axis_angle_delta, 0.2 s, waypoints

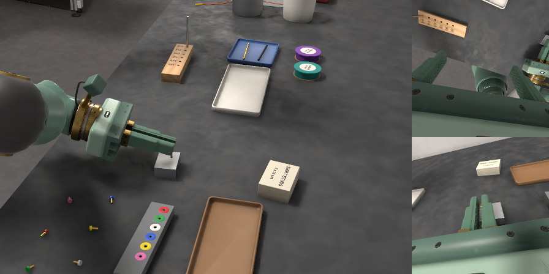R 563 -8 43, 97 -1 -25, 0 -100 1, 6. L 526 241 242, 0 0 -100, 0 -100 0, 110. Camera 679 -782 563, -6 84 -54, 100 9 3

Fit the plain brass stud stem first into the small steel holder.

right position: 0.0 0.1 -0.2; gripper: 0.4
